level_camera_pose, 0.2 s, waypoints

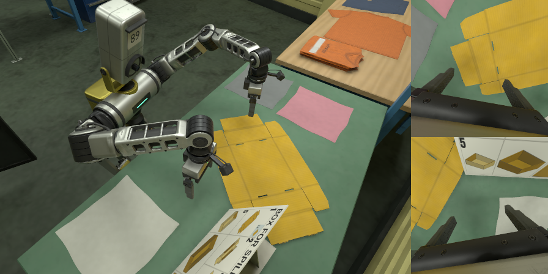R -4 609 362, 0 100 0, -45 0 -89, 110. L 206 634 729, 5 100 0, -25 1 -97, 110. Base. Camera 1622, 1 76 65, 100 -2 0
R499652340500600500455500411110 L552659432505600500475501403110 B500500500

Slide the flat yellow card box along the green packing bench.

L553664424509600500488501401110
